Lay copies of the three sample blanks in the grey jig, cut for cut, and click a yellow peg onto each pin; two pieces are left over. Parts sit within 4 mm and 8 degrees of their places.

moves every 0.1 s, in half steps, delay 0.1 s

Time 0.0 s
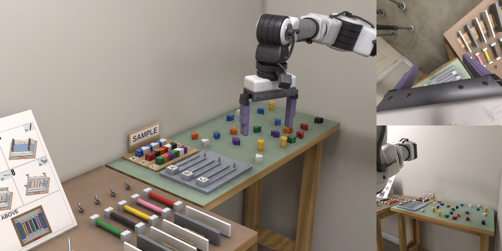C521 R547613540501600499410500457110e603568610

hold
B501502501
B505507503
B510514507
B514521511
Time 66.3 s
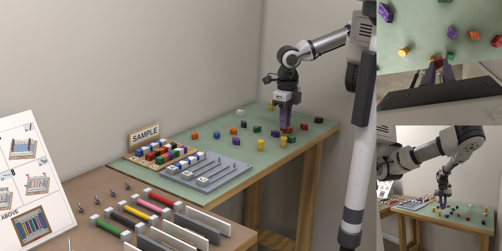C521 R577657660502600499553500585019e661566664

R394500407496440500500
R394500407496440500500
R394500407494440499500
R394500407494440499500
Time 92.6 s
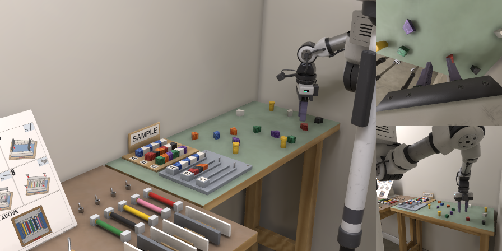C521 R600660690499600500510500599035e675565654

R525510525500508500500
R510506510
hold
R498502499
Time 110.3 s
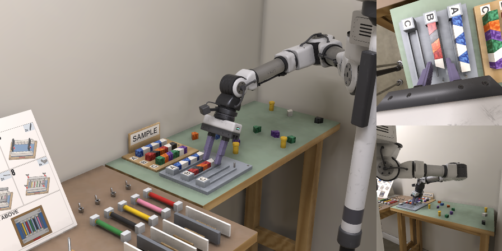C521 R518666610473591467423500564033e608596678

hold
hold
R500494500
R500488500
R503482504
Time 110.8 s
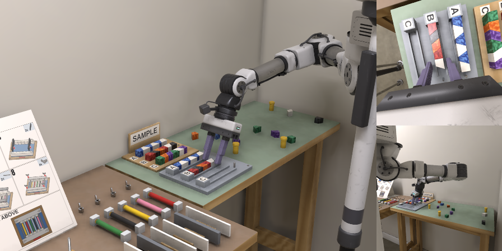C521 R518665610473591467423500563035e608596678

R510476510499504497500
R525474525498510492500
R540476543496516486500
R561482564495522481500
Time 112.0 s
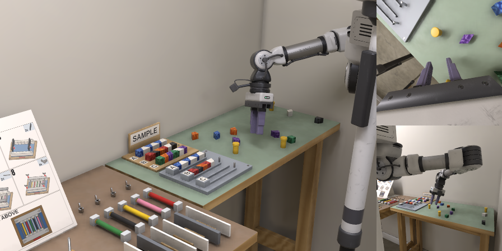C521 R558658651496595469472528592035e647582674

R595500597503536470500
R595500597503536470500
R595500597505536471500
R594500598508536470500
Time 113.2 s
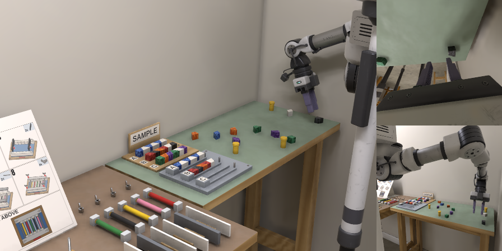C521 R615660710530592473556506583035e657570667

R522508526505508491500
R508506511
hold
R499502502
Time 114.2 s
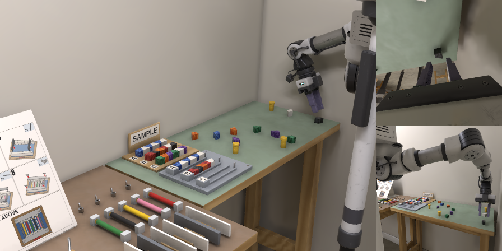C521 R620662715534591474560500580035e656572668

R498534499
R498536499500500500479
R500526500
R500512500
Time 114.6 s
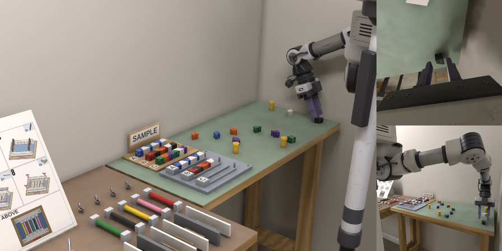C521 R619668714534590474560500580035e655575669

R500504500
hold
hold
hold
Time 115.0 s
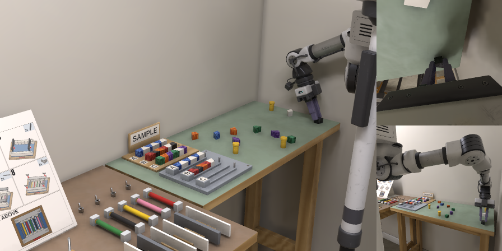C521 R619669714534591474560500580019e655576670

hold
R500500500500500500494
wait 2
R500492500
R500482500
R497470496502502501500
R490462490502504501500
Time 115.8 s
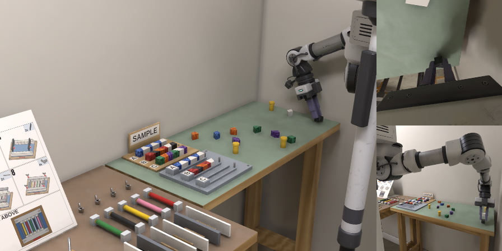C521 R619667714534591474561500580019e655575669

R473458474502512501500
R456462455504522500500
R436472434506532501500
R418484417508538502500
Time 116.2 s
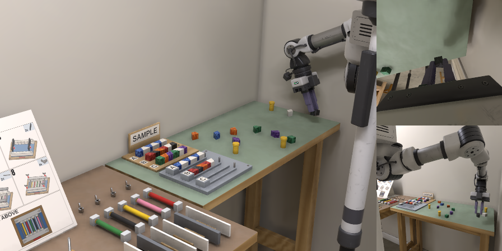C521 R612659707530592474569498572019e656569667

R406492406507544504500
R402498400507548504500
R399500398505548503500e494508506
R399502398503548502500e491520511
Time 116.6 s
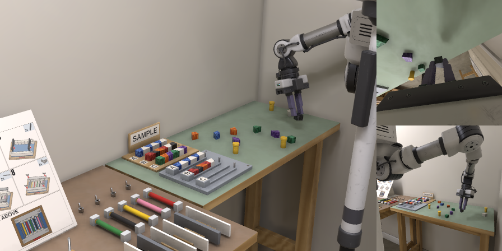C521 R596657690521593471586496550019e655564666

R398502400503548504500
R398500400501550503500
R399500398499550502500
R399500398499548502500
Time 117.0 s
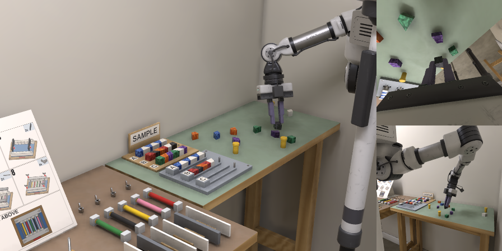C521 R572657666508594468599496512019e650565669

R398500400497548501500
R398500400495548502500
R398502400495548502500e430508518
R398502400493548501500e431526521
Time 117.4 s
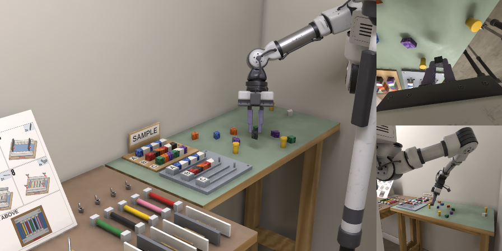C521 R554657647498594465598495482019e637563672

R400504401491548500500e418520516
R405506403491546500500e405504506
R416506416491540500500e413492500
R432506432491532500500
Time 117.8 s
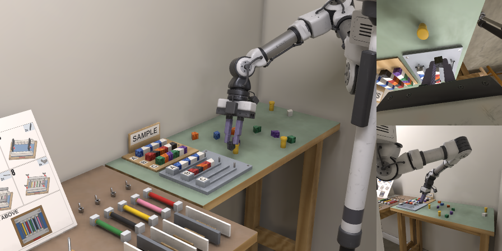C521 R531658624486592463585492447019e619566675

R454508456495522502500
R472508475497512501500
R487504490
hold
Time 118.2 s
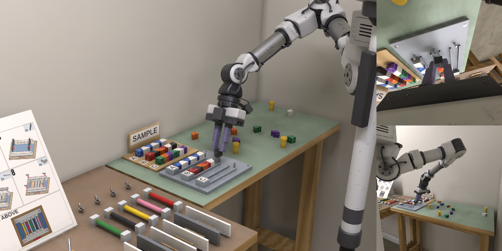C521 R523659616481590462576489436019e607565674

hold
R500502500
hold
hold
hold
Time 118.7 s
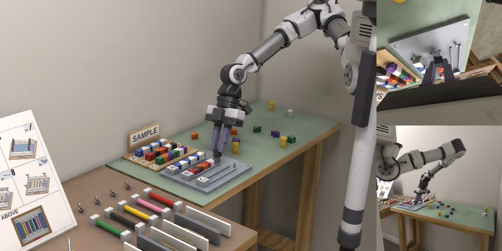C521 R522660616481590462577489437019e606565674

R499506502497500501500
R501514503496500500500
R501518503495500497500
R499518502
R498516499498500499500
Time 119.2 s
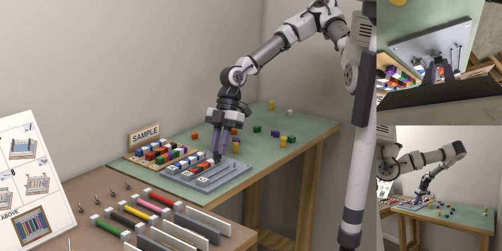C521 R523662616481589459576487437019e606568675

R497512501
R496508503
R494504503502500501500
R494506499509500509500
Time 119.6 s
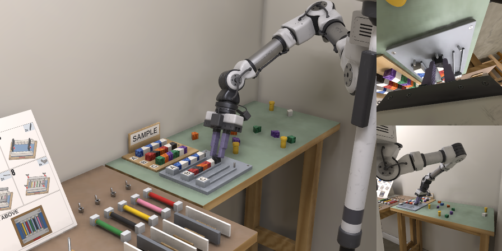C521 R522665616482589458576486437019e605570675

R497508496512500516500
R498506495512500516500
R500504496509500509500
R502502497504500505500
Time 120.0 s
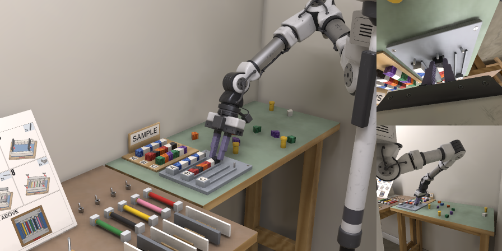C521 R521666616475590464577496436019e604565674

hold
hold
hold
R500500500500500500516
hold
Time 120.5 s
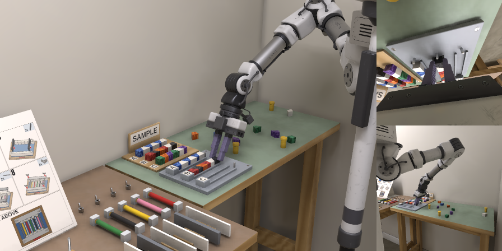C521 R521666615472590466577500436019e604563673

R499500497
hold
R500500500
hold
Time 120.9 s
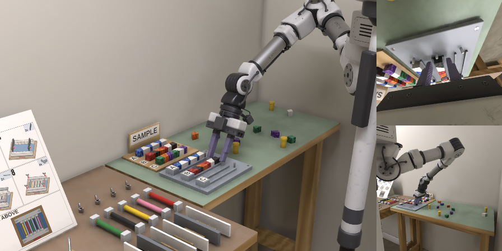C521 R521666615472590466577500436035e603563673

hold
hold
R500494500
R500488500500498500500
R502482501502496501500
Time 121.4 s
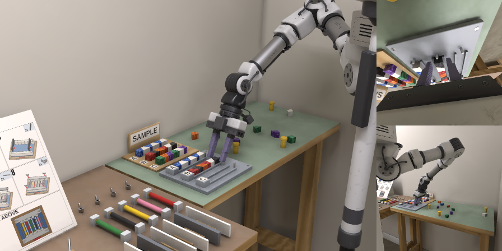C521 R521666615472590466577500436035e604563673

R507478504503492502500
R517474514509480505500
R530476524514468508500e553514511
R545482534519450511500e567532515
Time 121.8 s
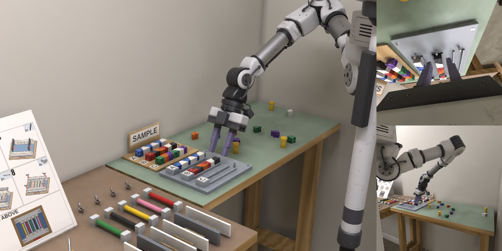C521 R523661616473590467582504442035e607561673

R556490543524436514500e575522510
R564496549529428514500e569508500
R566498550529424514500e569502495
R567500553527422513500
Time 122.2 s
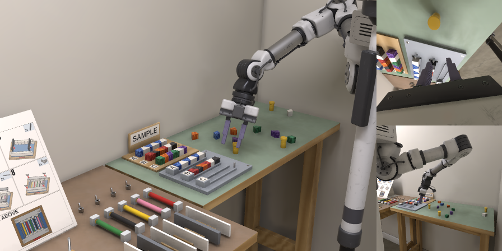C521 R534658625477593472597519484035e623565675

R568500554526420510500
R569500552526418507500
R567502551524418506500
R567502551522418505500
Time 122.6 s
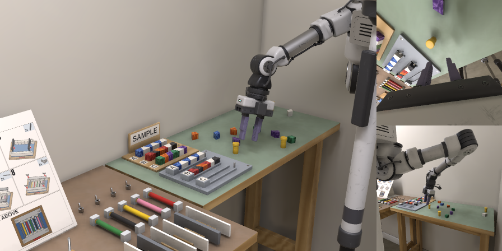C521 R549658636483596480587524543035e638564672

R567500551520418505500
R567500553520418505500
R567500553519418504500e571518475
R569502552518416501500e571532475
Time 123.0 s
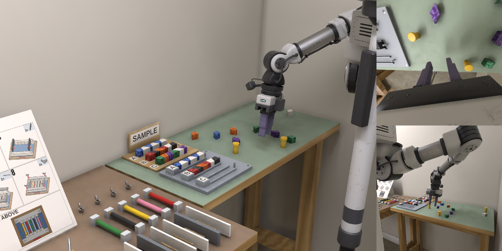C521 R563658647489599487546517587035e651564668

R567502551517416498500e560520474
R566506550515418497500
R564508549512420495500
R555512545510430494500
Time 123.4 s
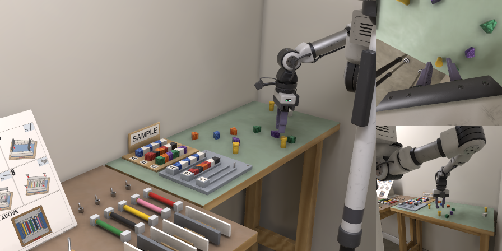C521 R577659658495600494488505599035e665568662

R544514536507444495500
R530512524506462497500
R518510512504478497500
R509506505
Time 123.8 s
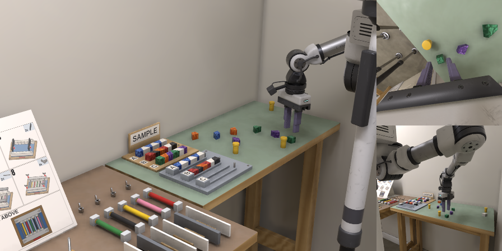C521 R587662666499600499449500586035e670567658

hold
R500502500
hold
hold
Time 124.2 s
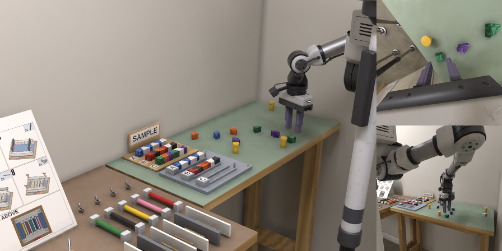C521 R588662667500600500445500584035e671567658

hold
R498510499
R497522501
R499532502
R500534500500498500479
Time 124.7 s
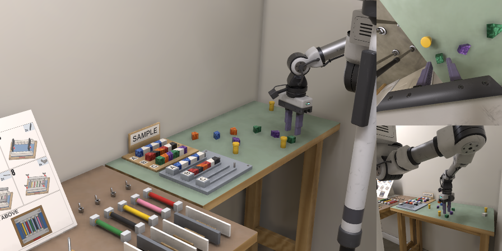C521 R588665667500600500445500584035e670569659

R500526500
R500514500
hold
hold
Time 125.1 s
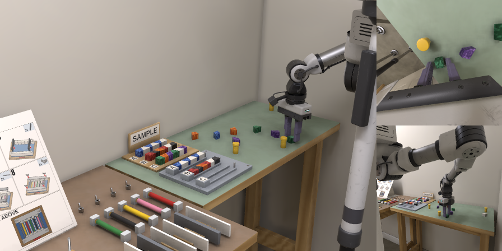C521 R588670667500600500445500583032e669572660

hold
hold
R500500500500500500494
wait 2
R500492500
R500480500
R497468496
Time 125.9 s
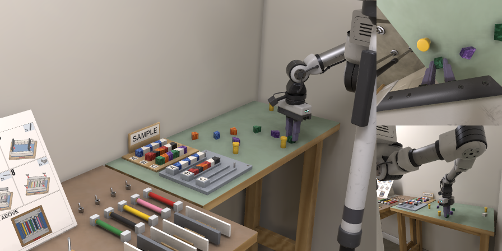C521 R588670667500600500445500583019e669572660

R490458490
R476456473500498500500
R459458454499496497500
R437470433497492496500
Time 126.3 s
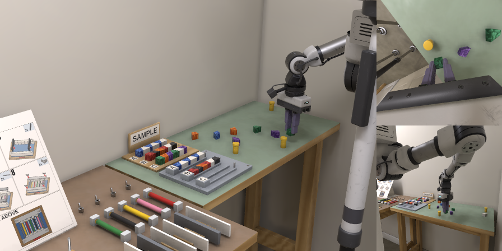C521 R585662664500600500444500583019e668567659

R420482414497490498500
R410494402497490498500
R409498396497490498500
R408500394497488498500
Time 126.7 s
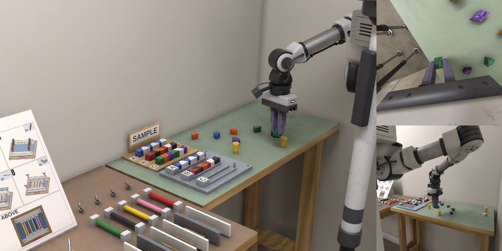C521 R570657647502600499439502579019e650565669

R405500395497488498500
R405500395497490498500
R404500396497490498500
R405500395497488498500
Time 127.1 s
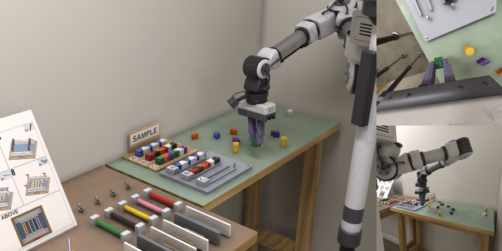C521 R550657625505600497433506574019e617568676

R407502395496488500500
R409504396496490500500
R411508400496490500500
R421510415498490499500
